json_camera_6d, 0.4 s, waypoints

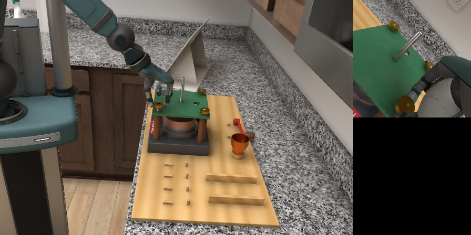R -54 -44 1017, -7 87 49, 98 -2 18, 12, tips 15 27 124, 15 65 125, 6 45 63. Base. Camera 1556, 8 -87 -49
{"arm": {"position": [-0.054, -0.044, 1.017], "rotation": [-0.164, -0.496, 0.852, 0.984, -0.021, 0.177], "gripper": 0.012, "thumb": [0.015, 0.027, 0.124], "index": [0.015, 0.065, 0.125], "middle": [0.006, 0.045, 0.063]}, "base": [0.000, 0.000, 0.000]}

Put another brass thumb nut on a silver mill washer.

{"arm": {"position": [-0.055, -0.040, 1.019], "rotation": [-0.164, -0.497, 0.852, 0.984, -0.020, 0.177], "gripper": 0.011, "thumb": [0.015, 0.027, 0.124], "index": [0.015, 0.067, 0.125], "middle": [0.006, 0.045, 0.063]}, "base": [0.000, 0.000, 0.000]}
